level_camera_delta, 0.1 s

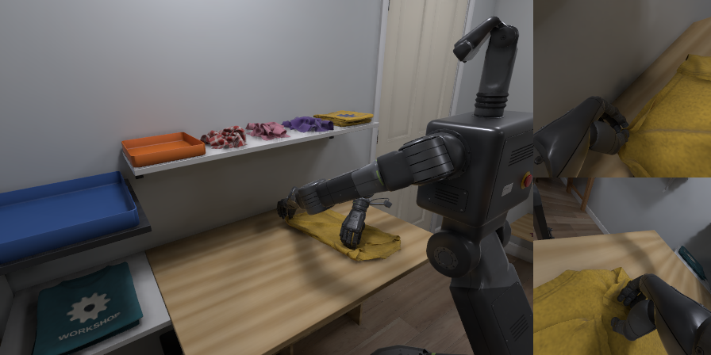R 331 696 1037, 0 100 0, -60 0 -80, 30, tips 15 24 124, 21 69 125, 4 69 125, -12 70 122, -27 72 109. L 77 678 1261, -6 98 20, 29 21 -93, 0, tips 16 -43 122, 21 -56 125, 4 -55 124, -13 -52 122, -27 -55 109. Base. Camera 1493, -2 35 94, 100 5 0

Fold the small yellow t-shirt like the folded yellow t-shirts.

R499502498500500500494t500506499i500498500m500499500r500495500l500495500 L500500500500500500501t501491496i499508497m500500500r500499500l500500500 B500500500
